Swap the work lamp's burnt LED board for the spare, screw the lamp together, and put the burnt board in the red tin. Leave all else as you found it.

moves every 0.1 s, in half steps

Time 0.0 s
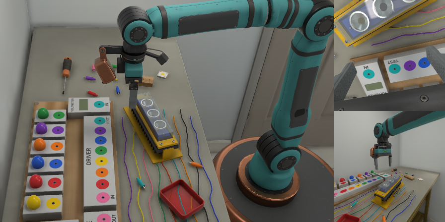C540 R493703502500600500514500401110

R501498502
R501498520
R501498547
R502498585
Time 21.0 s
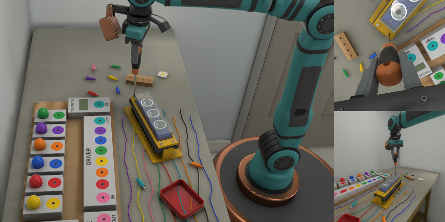C540 R494688528500600500479500402030

R503500500500360500500
R503500500500360500500
R503500500502360499500
R504500502502360499500
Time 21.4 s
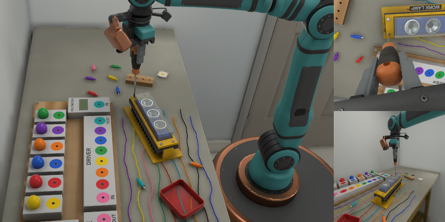C540 R494688527500600500565500424030

R504500502500360500500
R504500502500360500500
R504500502500360500500
R503500503503360500500
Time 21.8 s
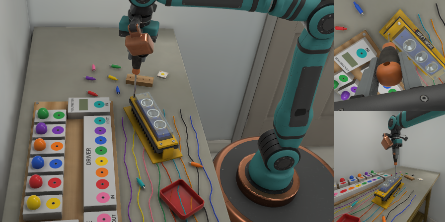C540 R495688528500600499600500495030

R503500503503360500500
R503500503503360500500
R503500503503360500500
R503500503503360500500
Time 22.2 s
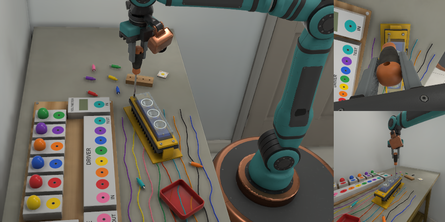C540 R495688528500600499572501569030

R500500503503358500500
R500500503503366500500
R500500503502404499500
hold
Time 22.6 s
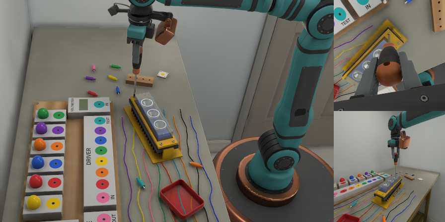C540 R495688528500600499511501599030

hold
R503500500501496502500
hold
hold
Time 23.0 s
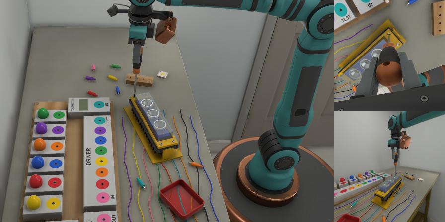C540 R495688528500600499507501600030

hold
R512474505503508500500
R525450510501516502500
R547448520501530502500
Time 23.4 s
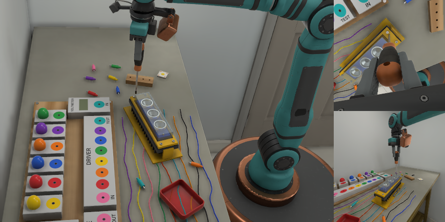C540 R497684529500600500512500599030

R559466526500544500500
R550488521500574500500
R528496511499604498500
R510498502500626500500
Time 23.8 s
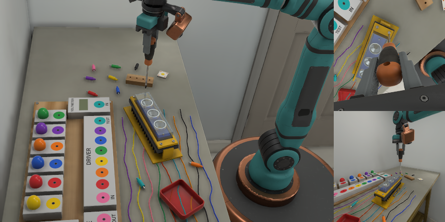C540 R504681532500600500555500584030

R502498499500636500500
R502498499500638500500
R503496500498638501500
R501498502498636501500
